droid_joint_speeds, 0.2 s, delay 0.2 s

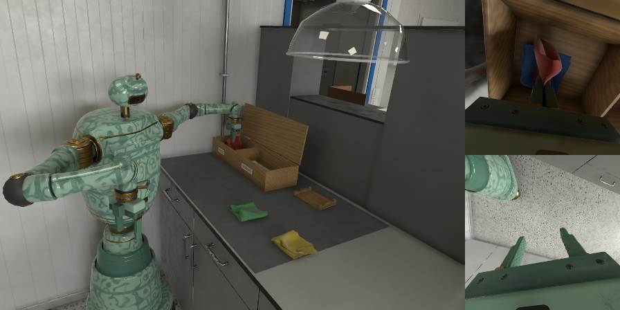R joints 96 69 -78 115 -129 124 -87, 424 -342 1040, -1 0 -100, 100 -1 -1, 68. L joints 82 107 -78 58 -121 109 -24, 176 787 1012, -2 2 -100, 86 -51 -3, 3. Torso joints 318. Base. Camera 1125 -976 1644, -44 83 -34, 87 49 5

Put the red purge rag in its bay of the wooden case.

[-0.03, 0.00, 0.00, 0.00, 0.00, -0.03, 0.02, 0.38, 0.27, -0.03, -0.37, 0.11, 0.18, -0.22, 0.22, 1.00, 0.011, 0.000, 0.000, 0.00]
